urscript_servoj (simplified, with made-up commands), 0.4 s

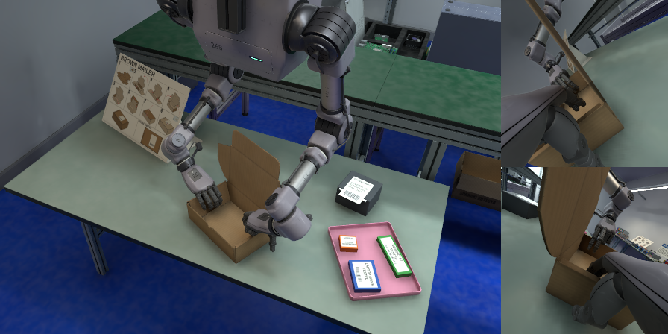R joints -37 -4 105 50 -72 -91, 106 -91 33, -11 25 -96, 30 93 21, 40, tips 15 22 124, 23 77 125, 5 77 125, -13 74 122, -33 71 109. L joints -26 0 105 46 -92 -111, 158 136 49, -1 -19 -98, 27 94 -18, 96, tips 15 12 123, 26 -105 125, 5 -106 125, -11 -40 66, -27 -37 60. Torso joints 657. Base. Camera 948 609 1112, -64 -41 -65, -56 83 1
right: servoj([-0.6505, -0.0666, 1.8333, 0.8729, -1.2505, -1.5832])
right: rq_move(149)
right: set_thumb([0.015, 0.022, 0.124])
right: set_index([0.023, 0.077, 0.125])
right: set_middle([0.005, 0.077, 0.125])
right: set_ring([-0.013, 0.074, 0.122])
right: set_little([-0.033, 0.071, 0.109])
left: servoj([-0.4572, 0.0017, 1.8273, 0.8045, -1.6074, -1.9307])
left: rq_move(0)
left: set_thumb([0.015, 0.012, 0.123])
left: set_index([0.026, -0.105, 0.125])
left: set_middle([0.005, -0.106, 0.125])
left: set_ring([-0.011, -0.040, 0.066])
left: set_little([-0.027, -0.037, 0.060])
set_torso([0.657])
set_base([0.000, 0.000, 0.0000])

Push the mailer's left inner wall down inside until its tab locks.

right: servoj([-0.6044, -0.0382, 1.8016, 0.9175, -1.3444, -1.4698])
right: rq_move(159)
right: set_thumb([0.015, 0.026, 0.124])
right: set_ring([-0.013, 0.075, 0.122])
left: servoj([-0.4536, 0.0007, 1.8207, 0.8033, -1.6090, -1.9284])
left: set_thumb([0.015, 0.012, 0.122])
left: set_index([0.026, -0.106, 0.125])
left: set_ring([-0.011, -0.040, 0.068])
